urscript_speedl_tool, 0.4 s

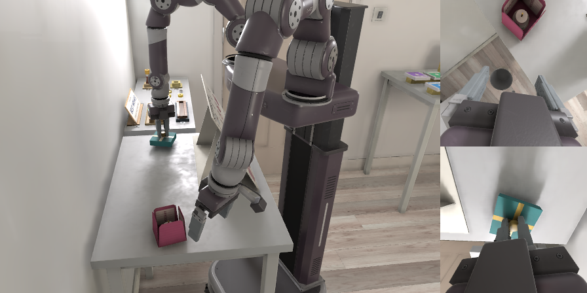R -222 611 1249, 0 100 -1, -93 0 -37, 19. L -22 545 640, -24 95 18, 62 0 78, 94. Base. Camera 663, 0 47 88, 100 -1 0

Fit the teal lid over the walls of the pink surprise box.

speedl(in_tool([0.111, 0.025, -0.121, -0.01, -0.01, 0.22]), a=5) # right
rq_move(211) # right
speedl(in_tool([0.000, 0.000, 0.000, 0.00, 0.00, 0.00]), a=5) # left
rq_move(0) # left
set_base([0.000, 0.000, 0.000])
